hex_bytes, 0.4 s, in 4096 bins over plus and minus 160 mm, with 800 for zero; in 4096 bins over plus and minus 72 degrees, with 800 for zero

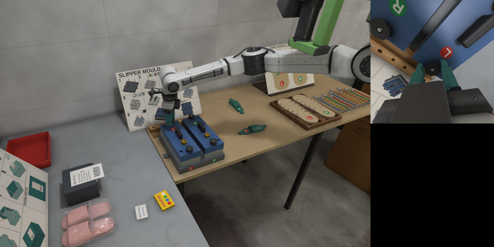R -63 634 902, 0 100 0, -19 0 -98, 38. Base. Camera 717, 1 58 81, 100 -1 0

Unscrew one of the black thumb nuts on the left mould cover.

7FF8008068007FFAB7994800800800
